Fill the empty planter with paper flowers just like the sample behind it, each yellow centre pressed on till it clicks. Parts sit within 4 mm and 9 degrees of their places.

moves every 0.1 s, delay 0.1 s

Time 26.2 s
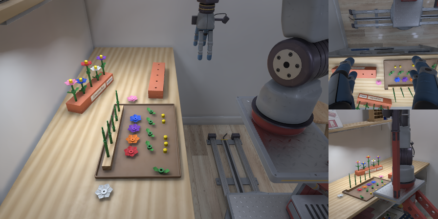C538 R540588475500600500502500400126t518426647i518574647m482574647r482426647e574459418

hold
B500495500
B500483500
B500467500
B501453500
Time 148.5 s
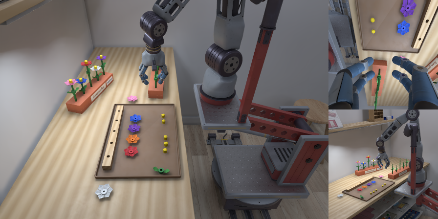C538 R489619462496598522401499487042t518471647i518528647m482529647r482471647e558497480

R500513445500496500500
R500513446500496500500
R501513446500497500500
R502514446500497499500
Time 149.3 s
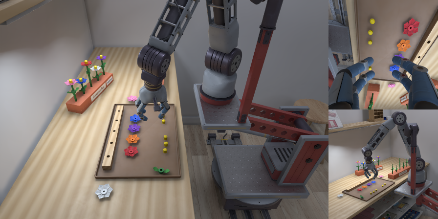C538 R490630415494597524403500476042t518471647i518528647m482529647r482471647e540504454

R508515448500496500500
R509516449500496500500
R510517450500497500500
R510517455500498500500
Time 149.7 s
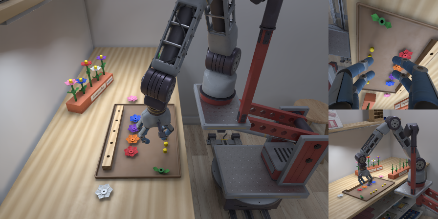C538 R494637393492597525404500471042t518471647i518528647m482529647r482471647e536512438

R510517462500498500500
R509516471
R507514479
R504511488
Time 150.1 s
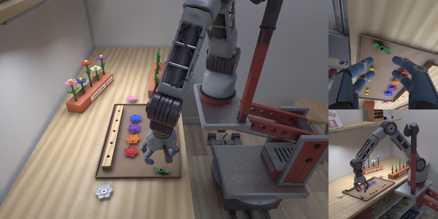C538 R498644377492596525405500469042t518471647i518528647m482529647r482471647e535520425

R502508494
R500504498
hold
hold
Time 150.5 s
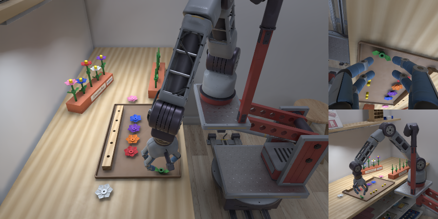C538 R499647375492597525405500469042t518471647i518528647m482529647r482471647e535522421

hold
hold
hold
hold
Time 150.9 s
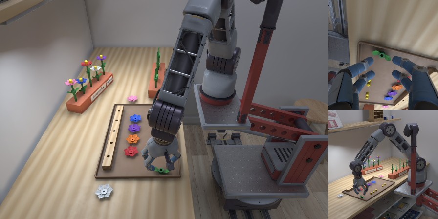C538 R499647375492597525405500469042t518471647i518528647m482529647r482471647e535522421

hold
R505501502
R511503505
R514506506
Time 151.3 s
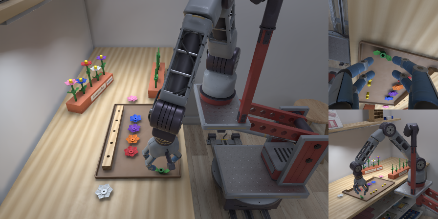C538 R500647376492597524405500469042t518471647i518528647m482529647r482471647e535522422

R513509506
R510511504
R506511503
R503509501
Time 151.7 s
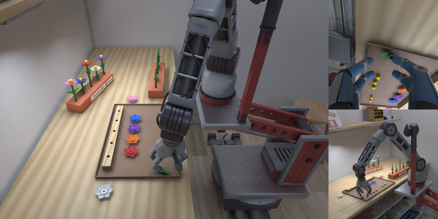C538 R505651378492597525405500468042t518471647i518528647m482529647r482471647e537522421

R501507501
R500504500
R500502500
Ri500501500
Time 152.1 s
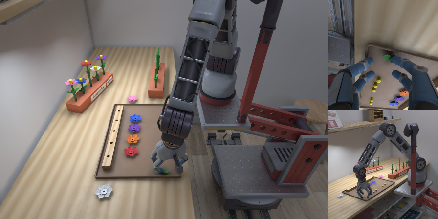C538 R505653378492597524405500468041t518471647i518528647m482529647r482471647e537523420

hold
hold
Ri500502500
hold
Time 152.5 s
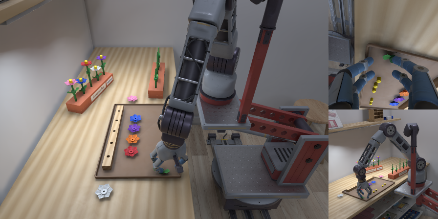C538 R506653378492597524405500469041t518471647i518528646m482529647r482471647e537523420

hold
hold
hold
Ri500501501
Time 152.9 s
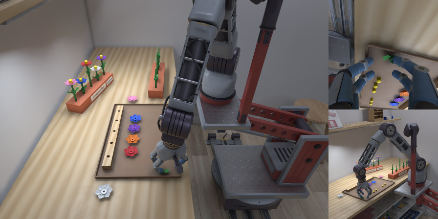C538 R506653378492597524405500469043t518471647i518530646m482529647r482471647e537523420

R500501502
R500501505i500500501
R500501506
R500500506
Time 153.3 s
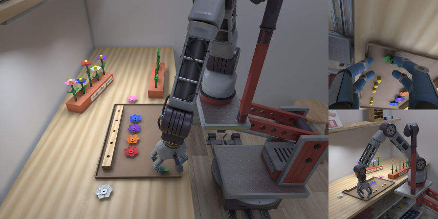C538 R506653379492597524405500468043t518471647i518530647m482529647r482471647e537522420

R500500506i500499500
R500500506
R500500506
R500500506
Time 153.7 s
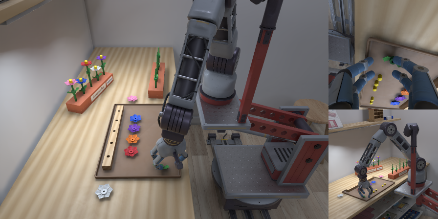C538 R506653382492597524405500469043t518471647i518529647m482529647r482471647e537521421

R500500505
R500500505
R500500504
hold
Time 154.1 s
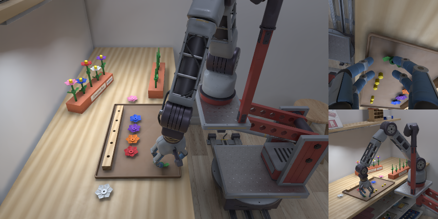C538 R506653384492597524405500469042t518471647i518529647m482529647r482471647e536521423

hold
Ri500499499
hold
hold
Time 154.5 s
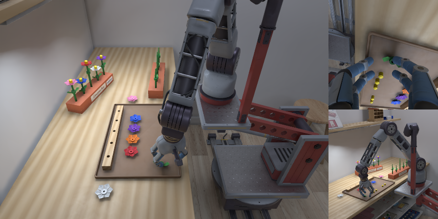C538 R506653384492597524405500469042t518471647i518529646m482529647r482471647e536520423

Ri500501500
hold
hold
hold
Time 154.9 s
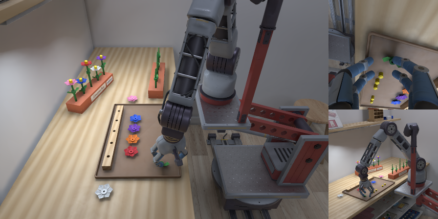C538 R506653384492597525405500469042t518471647i518529646m482529647r482471647e536520423

hold
hold
R500496500
R499493500500499500500
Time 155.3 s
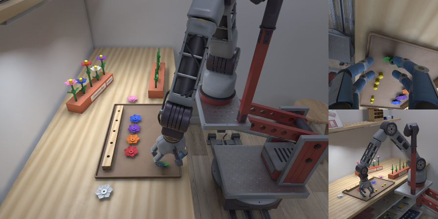C538 R506653384492597525405500469042t518471647i518529646m482529647r482471647e536520423

R498491500499495500500
R497492499497490499500
R496494499496486498500
R495497499497484498500
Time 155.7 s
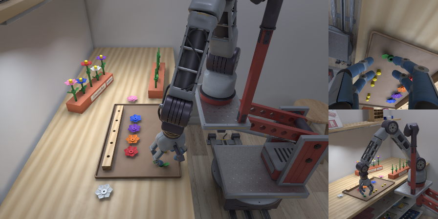C538 R504650384490597521409500459042t518471647i518529646m482529647r482471647e537518426

R495498499497483498500
R495498498496483498500
R494498498496483498500
R495498499497483497500
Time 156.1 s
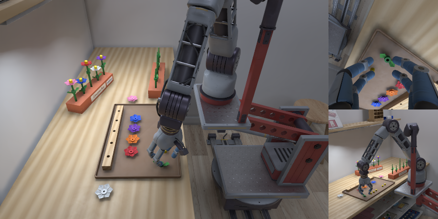C538 R502649383489599513422499437042t518471647i518529646m482529647r482471647e537516429

R495498499497483497500
R494499498497483497500
R494499498497482496500
R494498498498482496500
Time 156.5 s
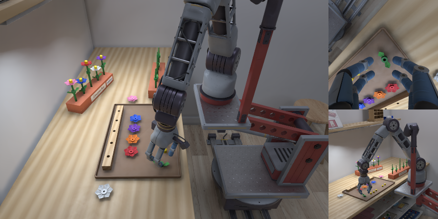C538 R500648382491599506441500419042t518471647i518529646m482529647r482471647e536515431

R494498498498483497500
R494499498498483496500
R494500498498483496500
R494501498499484496500
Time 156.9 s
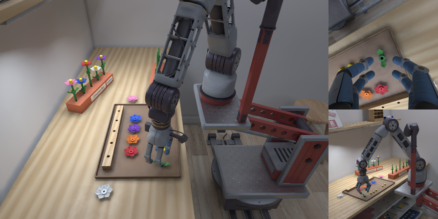C538 R497648381496600501464500407042t518471647i518529646m482529647r482471647e534515433

R495502498499487497500
R496502499499491498500
R498502500500495499500
R499501500
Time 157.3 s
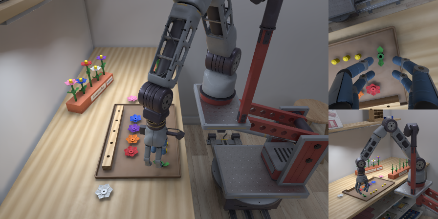C538 R496648380500600499480499402042t518471647i518529646m482529647r482471647e531516433

hold
hold
hold
R500506502t500503500i500497500m500496500r500504500
R500513505t500507500i500494500m500493500r500507500
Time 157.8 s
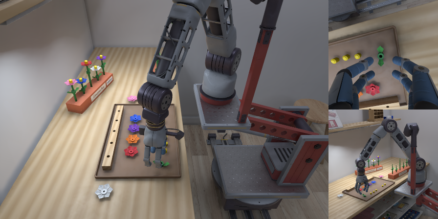C538 R495648380500600500481500402042t518471647i518529646m482529647r482471647e531516433

R499517505t500510500i500491500m500490500r500510500
R499516503t500511500i500489500m500489500r500511500
R500513501t500505500i500490500m500495500r500505500
R500508500t500505500i500496500m500494500r500505500
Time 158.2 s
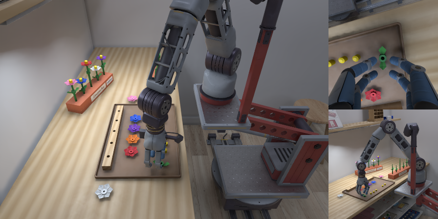C538 R495655382500600500481500402024t518481647i518521646m482520647r482480647e529519430

R500504500t500501500m500499500r500501500
Rm500498499r500502499
Rt500501499i500498499m500498499r500502499
hold
Rt500502500i500498500
Ri500499500
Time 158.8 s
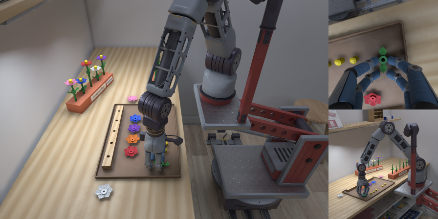C538 R495657382500600500481500402017t518484646i518517646m482514646r482485646e528520429

R500496500
R500492501
R499487503
R498485507500501500500
R496482515500502500500
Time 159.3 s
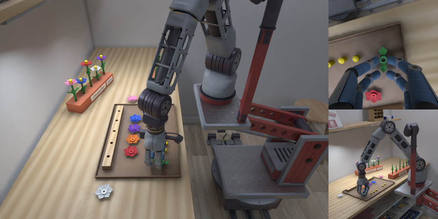C538 R495654383500600500481500402016t518485647i518517646m482514646r482485646e529518431

R493481525500503500500
R491479535500507500500i500498499m500499500r500501500
R491479543500511500500
R492478547501513500500i500498500
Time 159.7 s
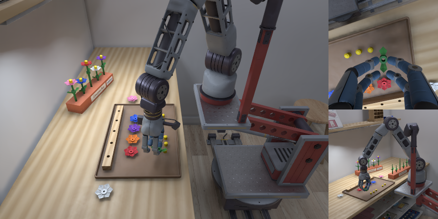C538 R492646393500600499475499403016t518485647i518517646m482514646r482485646e531512441

R493479548501514500500
R494480549501515500500
R496481550500516500500
R497482550500516500500
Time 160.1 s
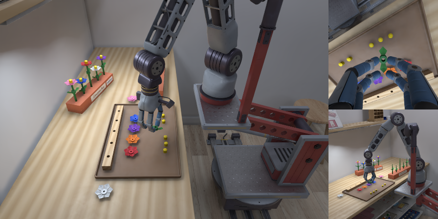C538 R489637414500600500456500410016t518485647i518516647m482513646r482486646e536504456

R498482550501515500500
R499482551501515500500
R500482551501515500500
R500483550501515500500
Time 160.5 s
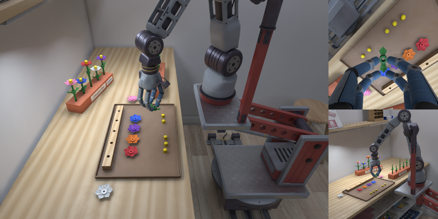C538 R488629436500600499436499423016t518485647i518516647m482513646r482486646e545499471

R501483551501515500500
R502483551501515500500
R502484551501515500500
R503484551501515500500
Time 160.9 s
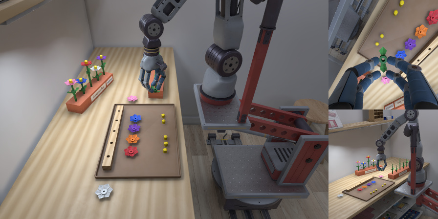C538 R489621458500600499420499440016t518485647i518516647m482513646r482486646e557497480

R503484551501515500500
R504484551501515499500
R504485552501515499500
R504485552501516500500
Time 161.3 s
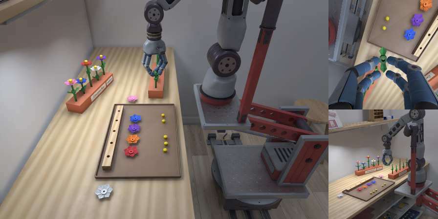C538 R491614479500600499409500459016t518485647i518516647m482513646r482486646e567496483

R504485552501515500500
R504486552501515500500t500502499r500501500
R504486552501515500500
R504487552501514500500
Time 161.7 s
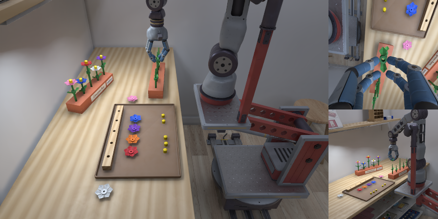C538 R493608502500600499402499481015t518485647i518516647m482513646r482486646e571496482

R503489551501513499500t500501500
R502492547501510499500
R502494542501506500500i500498499
R502498534501503500500
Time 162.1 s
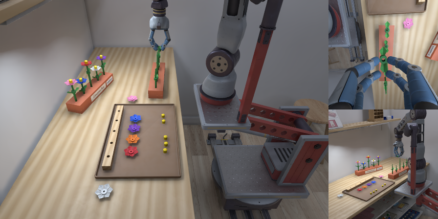C538 R495603523500600499400500500015t518485647i518516647m482513646r482487646e567496483

R501502525
R500505515
R499505508501500500500
R499504503501501500500
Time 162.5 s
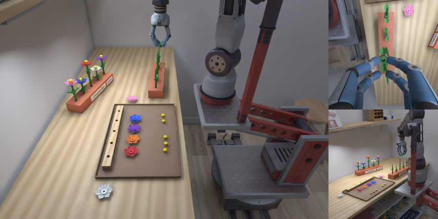C538 R495604534500600499400500503015t518485647i518516646m482513646r482487646e562497486

hold
hold
hold
hold
R498503500
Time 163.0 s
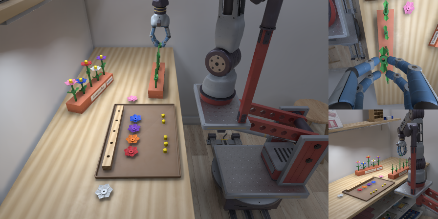C538 R495605535500600500400500504015t518485647i518516646m482513646r482487646e562497487

R494506501
R492508501
R492508501
R494508501
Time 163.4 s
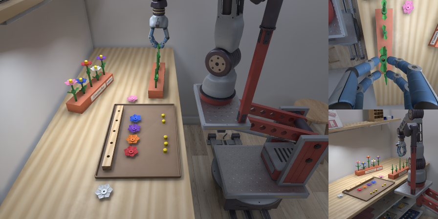C538 R493607535500600500400500504015t518485647i518516646m482513646r482487646e559497488

R497508501
R500507500
R500507500
R500507500
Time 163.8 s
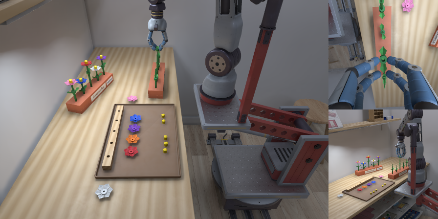C538 R491610536500600500400500504015t518485647i518516646m482513646r482487646e557497490

R500507500
R500506500
R500506500
hold
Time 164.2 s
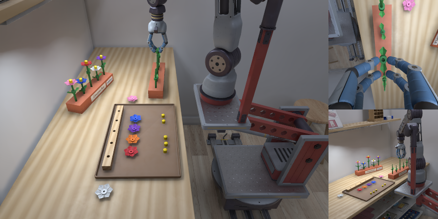C538 R491613536500600500400500504015t518485647i518516646m482513646r482487646e555497491

hold
hold
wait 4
R500501500498500500500
R500502500496500500500
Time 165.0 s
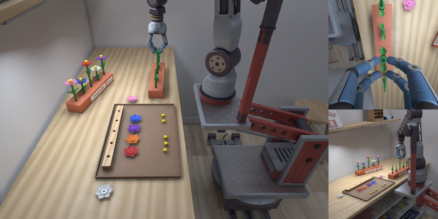C538 R491614536500600500400500504015t518485647i518516646m482513646r482487646e555497492

R500503500
R500504500
R500504500
R500504500
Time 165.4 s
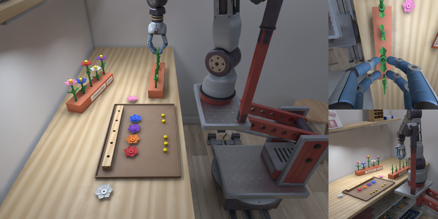C538 R491615536500600496400500504015t518485647i518516646m482513646r482487646e553498493

R501505500i500499500
R500507500
R500510500
R500512499502499500500m500499500
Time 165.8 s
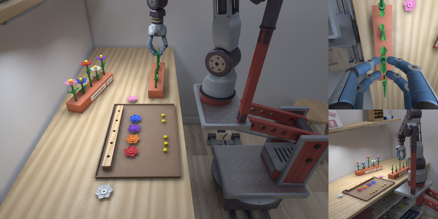C538 R491617536500600496400500504015t518485647i518516646m482513646r482487646e552498494

R500514499
R500514499502499500500i500498499
R500513500
R500510500501500500500
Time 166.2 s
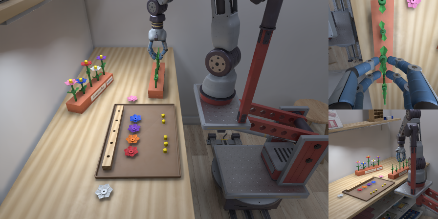C538 R491623535500600499400500503015t518485647i518516647m482513646r482487646e549498495

R500508500t500502499i500498500
R500505500
hold
hold
